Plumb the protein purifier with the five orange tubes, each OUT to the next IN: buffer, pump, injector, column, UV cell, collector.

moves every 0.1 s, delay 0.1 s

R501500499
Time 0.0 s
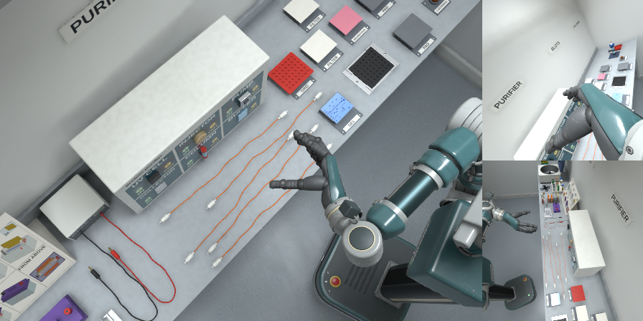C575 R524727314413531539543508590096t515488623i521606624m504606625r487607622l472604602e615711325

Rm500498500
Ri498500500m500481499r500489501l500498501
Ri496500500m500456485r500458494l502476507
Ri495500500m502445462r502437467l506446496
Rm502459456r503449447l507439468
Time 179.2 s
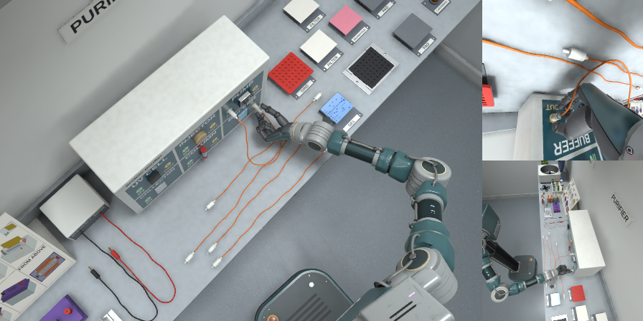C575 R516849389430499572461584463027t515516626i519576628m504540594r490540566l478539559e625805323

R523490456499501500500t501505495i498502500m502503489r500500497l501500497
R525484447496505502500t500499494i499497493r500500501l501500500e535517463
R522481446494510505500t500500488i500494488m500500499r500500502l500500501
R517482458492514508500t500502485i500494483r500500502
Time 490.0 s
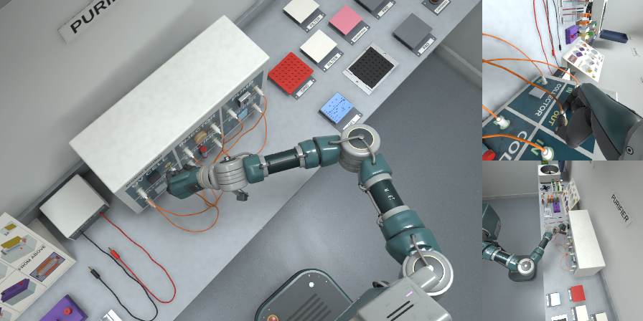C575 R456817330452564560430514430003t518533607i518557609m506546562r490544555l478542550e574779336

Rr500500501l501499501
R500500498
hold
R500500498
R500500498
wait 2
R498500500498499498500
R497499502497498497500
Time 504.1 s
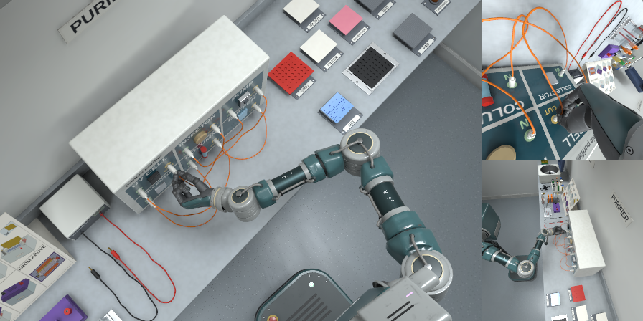C575 R459817328436510577442558444000t511540624i521554625m504552624r490540566l479539559e577784336

R497499502
R497499503e497495501
R496499503m501501500
R496499504t501501500m501503501
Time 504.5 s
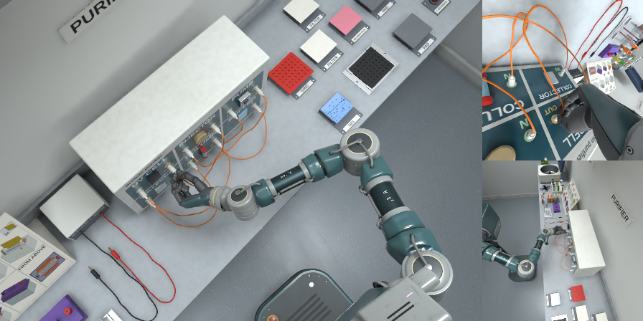C575 R458817329436510576442558443000t511539624i521554625m504551623r490540566l479539559e576783336

R496500504t503502500m502505503
Rt504503499m501508505
Rt505504499i501500500m501509506
Rm499510506
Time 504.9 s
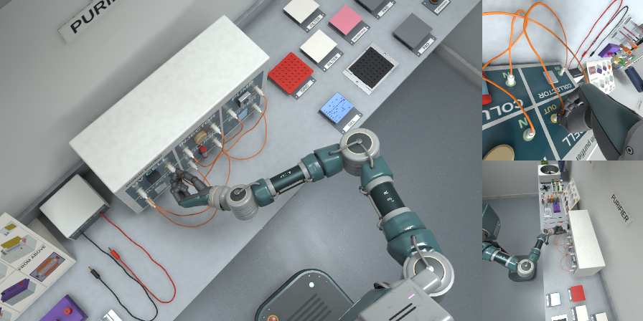C575 R458817329436510576442558443000t512539624i521554625m505550622r490540566l479539559e575783336

Rt505504499m497511506
hold
R498501505t501499501i499500500m499502502
Rt499496502m499503503
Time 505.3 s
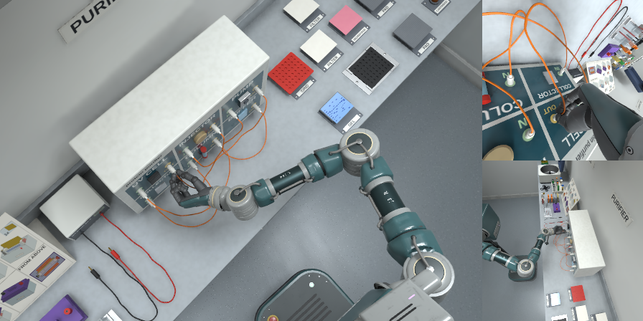C575 R458817329436510576442558443000t517541624i522554625m504552622r490540566l479539559e575783336

Rt499497501m500503504
Rt499498500m501506505
Rm501509506
Rt498500499m502513507
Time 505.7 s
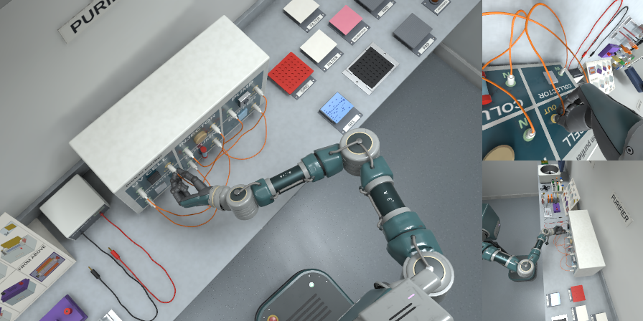C575 R458817329436510576442558443000t517538625i521554625m504548622r490540566l479539559e575783336

R497501505t497502499m501516508
R496501506t497503498m499519508
R495501507t498505499m497519508
R493501509
